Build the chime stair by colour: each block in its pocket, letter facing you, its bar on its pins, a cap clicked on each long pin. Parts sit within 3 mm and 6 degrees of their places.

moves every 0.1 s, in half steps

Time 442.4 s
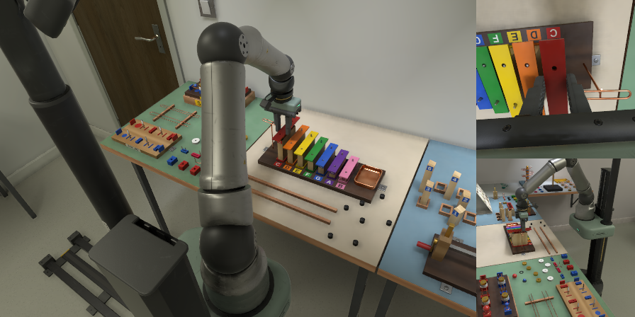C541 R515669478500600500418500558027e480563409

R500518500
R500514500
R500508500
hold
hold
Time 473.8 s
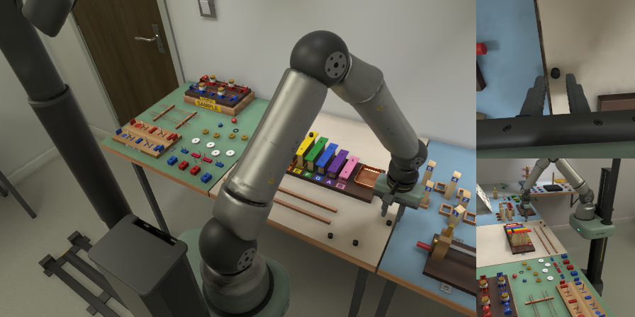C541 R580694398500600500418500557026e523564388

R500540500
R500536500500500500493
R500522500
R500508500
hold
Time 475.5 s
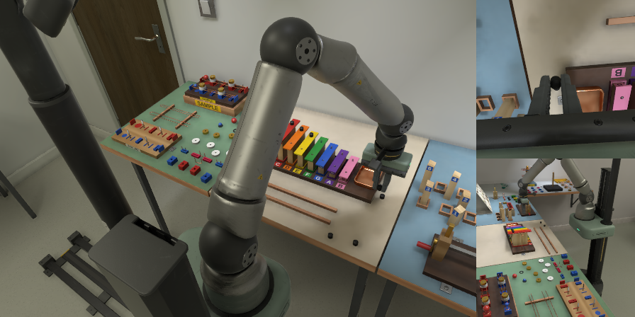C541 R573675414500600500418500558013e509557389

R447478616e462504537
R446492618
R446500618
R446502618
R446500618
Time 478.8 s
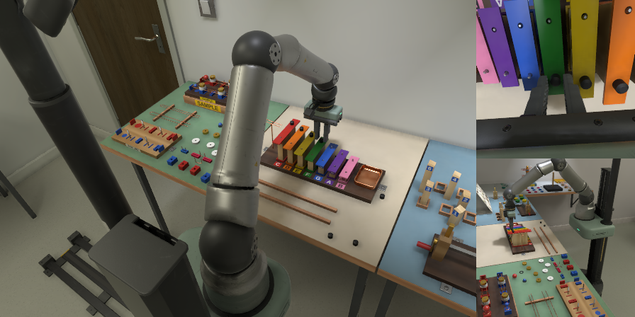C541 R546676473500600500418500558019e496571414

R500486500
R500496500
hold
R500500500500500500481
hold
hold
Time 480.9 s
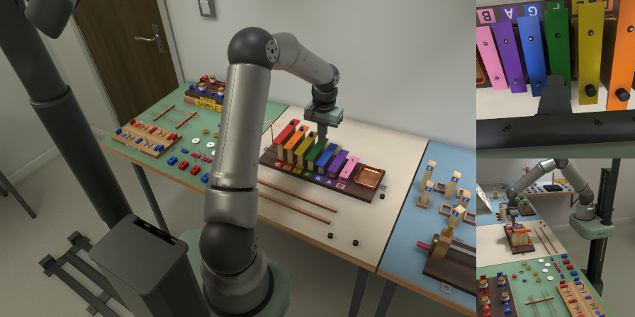C541 R545674465500600500418500557000e495567411

R487488375
R486498373500500500500
R484500372
R484498372
R486500373
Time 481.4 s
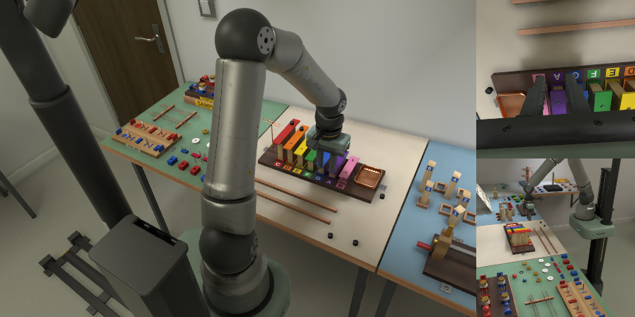C541 R541673430500600501418500557026e492552390

R486502373
R486506373
R484518378
R487544390
R490568407
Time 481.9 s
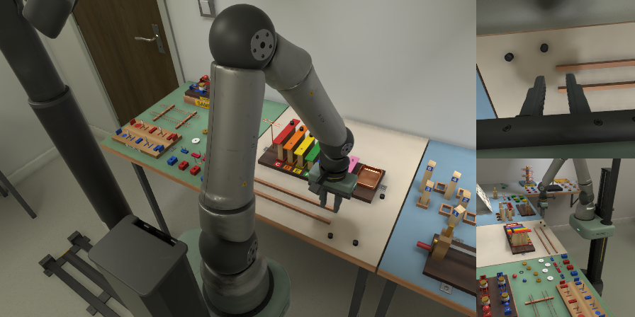C541 R537680397500600501418500557026e491546373

R494574444
R497564476
R498538493
R501512498
hold
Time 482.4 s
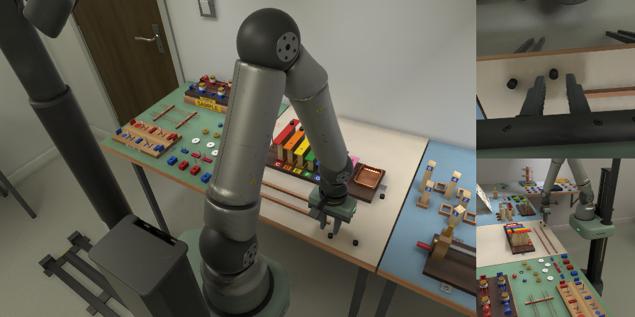C541 R536691391500600500418500557026e501550379

hold
hold
hold
R504516501
R506534502
R506540502
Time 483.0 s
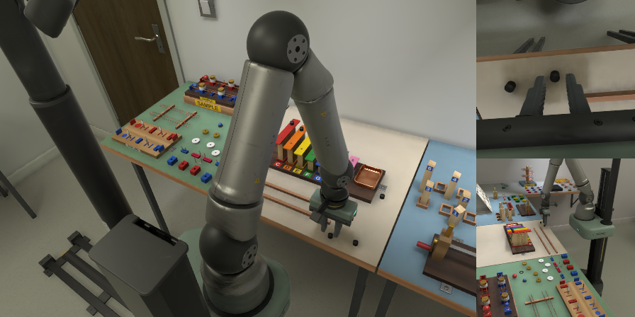C541 R537696392500600500418500557026e505552381

R502536499500500500493
R501522498
R500508500500500500490
hold
R500496500
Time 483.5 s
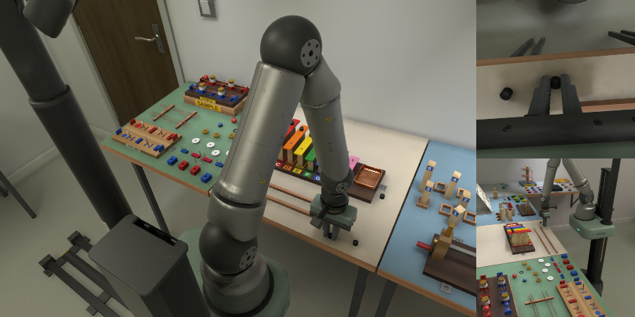C541 R537700391500600500418500557013e510555383

R501474502e470484497
R502448507500500500496e443472489
R505422526500500500504e423464477
R510410549500500500500e423466473
R516422578
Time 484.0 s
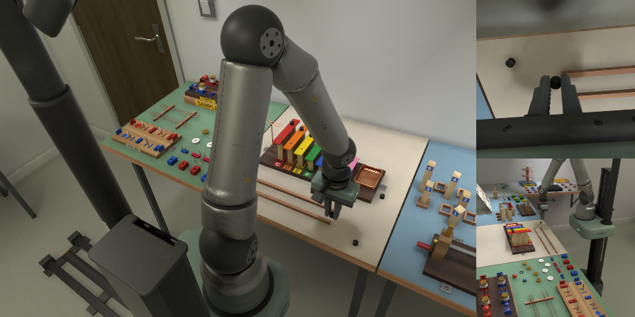C541 R539682399500600500418500557013e495548379

R520444600
R525468614
R526484616
R525494618
R525498620
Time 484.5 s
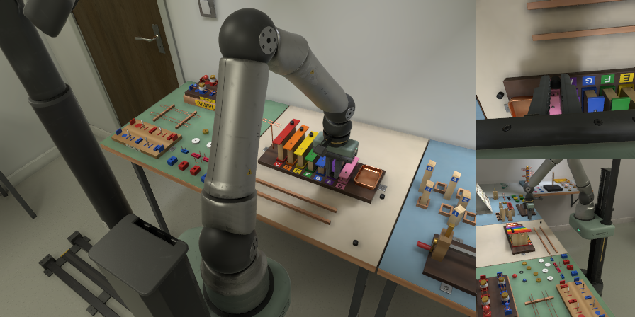C541 R546675431500600499418500557013e493552390

R525500620
R525502618
R525502618
R525502614e512556564
R519512585e509548553
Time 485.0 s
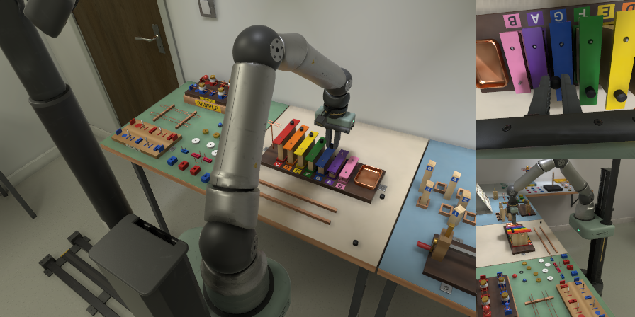C541 R552676463500600499418500557013e497566409

R511520553
R507516525
hold
hold
hold
hold
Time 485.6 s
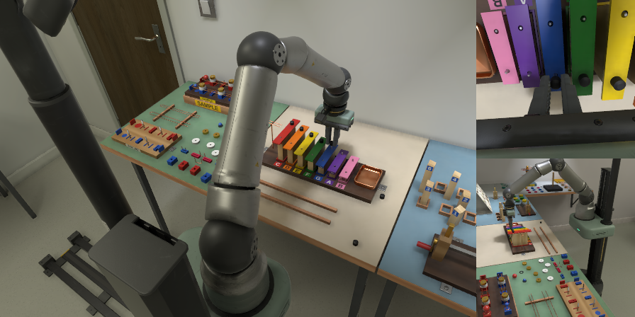C541 R554678467500600500418500557013e499571414

hold
R501504498
R501510498
R500514500
R500514500
R500512500
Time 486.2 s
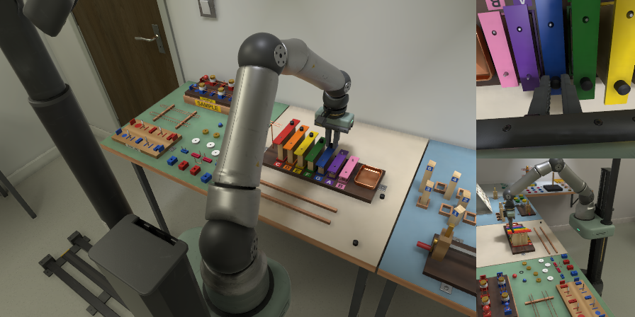C541 R554681467500600500418500557013e499572415

R500508500
R500504500
hold
hold
R498504499500500500510
R498504499500500500506
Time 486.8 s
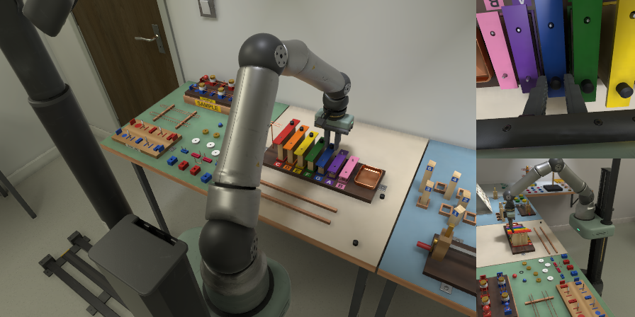C541 R553682467500600500418500557023e500572415

hold
hold
R500490500
R501474502
R501472502
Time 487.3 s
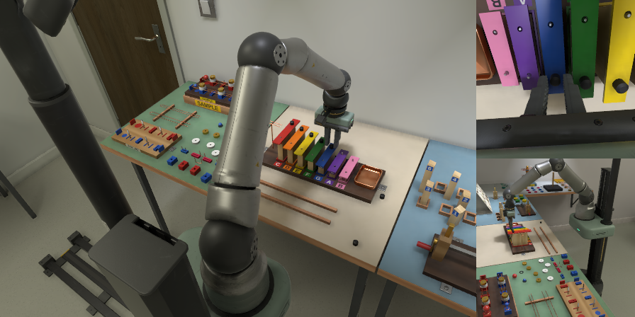C541 R554679467500600500418500557019e499572414

R500486500
hold
hold
R500500500500500500481
hold
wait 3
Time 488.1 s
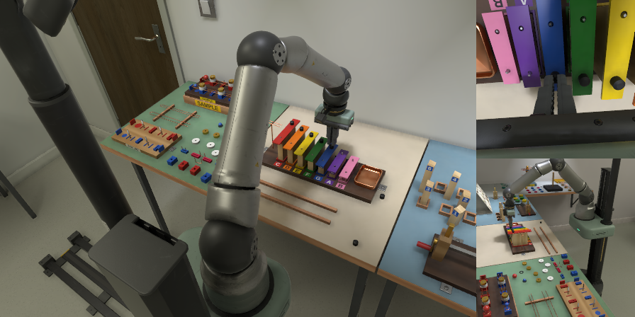C541 R553678467500600500418500557000e499571413

hold
hold
R500506500
R500514500
R500520500
R499524498
